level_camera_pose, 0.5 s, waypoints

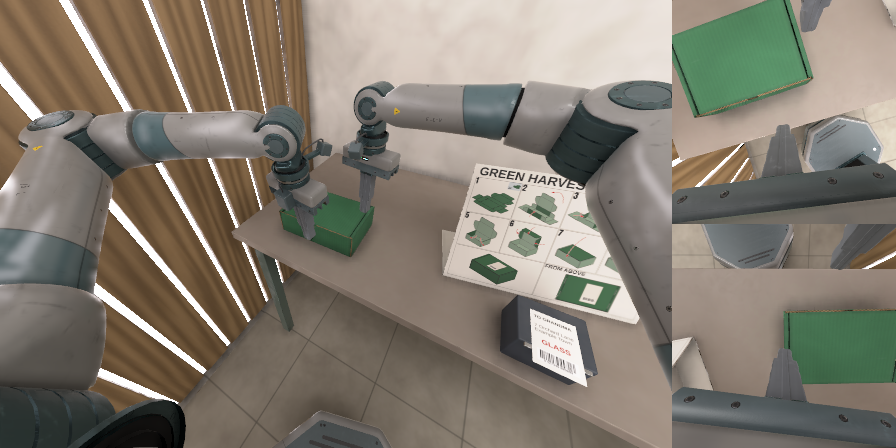R 80 384 492, 0 100 0, -78 0 62, 0. L -67 397 403, 9 99 11, 78 0 -62, 0. Base. Head 13 42. Camera 527, 0 67 74, 100 0 0
R520596373500600500422500562000 L483599351509599511578500438000 B500500500 E500500

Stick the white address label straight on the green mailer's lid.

B413590340
